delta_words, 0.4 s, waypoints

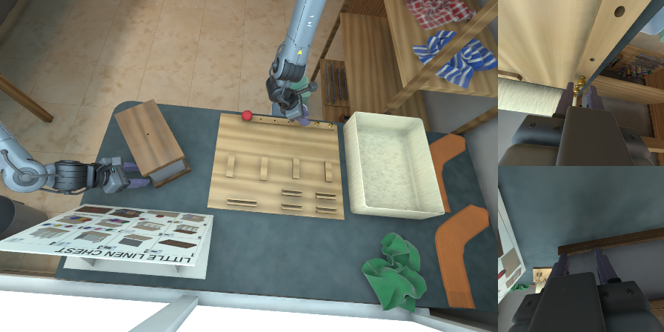R -306 751 266, 52 79 31, -51 0 86, 50. L 266 744 506, 64 77 0, -1 0 100, 28. Base. Camera 796, 6 92 38, 100 -7 0

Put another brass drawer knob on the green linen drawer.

R right 0 L down 11 near 1 close 28 B500500500
